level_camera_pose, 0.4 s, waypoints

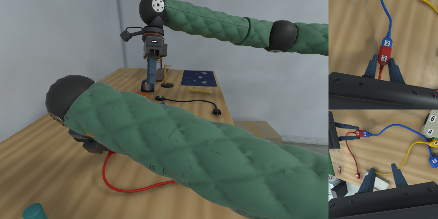R -43 168 530, -5 95 -31, -19 30 94, 40. L -143 300 366, 2 87 49, 99 6 -15, 27. Camera 351, 0 46 89, 100 1 0
R489542383495595469481530594040 L464575341502587549599506485027

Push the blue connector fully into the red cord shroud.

R489542382494595469481529594040 L463582340509590544598499481044
